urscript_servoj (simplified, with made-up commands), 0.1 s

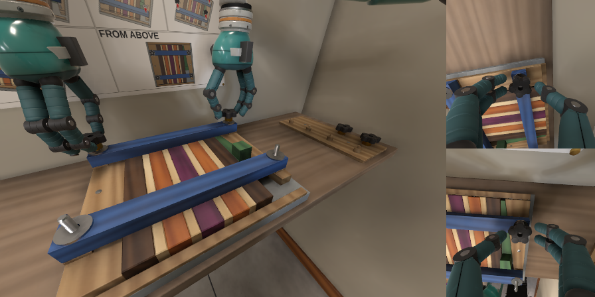R joints 77 52 -57 92 -97 94 -49, 505 -177 93, 0 4 -100, 22 -97 -4, 45, tips 0 -32 145, 12 31 147, -12 31 147. L joints 118 44 -115 94 -65 57 55, 478 93 92, 1 -1 -100, 99 -11 1, 46, tips 0 32 145, 12 -31 147, -12 -30 146. Torso joints 477. Base. Head -22 33. Camera 191 -33 210, 78 -31 -55, -37 -93 0
right: servoj([1.3452, 0.9043, -0.9998, 1.5975, -1.6884, 1.6358, -0.8596])
right: rq_move(163)
right: set_thumb([0.000, -0.032, 0.145])
right: set_index([0.012, 0.031, 0.147])
right: set_middle([-0.012, 0.031, 0.147])
left: servoj([2.0671, 0.7636, -2.0049, 1.6474, -1.1371, 1.0031, 0.9524])
left: rq_move(163)
left: set_thumb([0.000, 0.032, 0.145])
left: set_index([0.012, -0.031, 0.147])
left: set_middle([-0.012, -0.030, 0.146])
set_torso([0.477])
set_base([0.000, 0.000, 0.0000])
set_head([-0.3821, 0.5799])

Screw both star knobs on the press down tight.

right: servoj([1.3550, 0.9130, -1.0157, 1.6004, -1.6771, 1.6229, -1.3104])
right: rq_move(164)
right: set_index([0.012, 0.032, 0.147])
left: servoj([2.1107, 0.7418, -2.0683, 1.6438, -1.0812, 0.9637, 1.3763])
left: set_middle([-0.012, -0.031, 0.146])
set_base([0.000, 0.000, 0.0004])
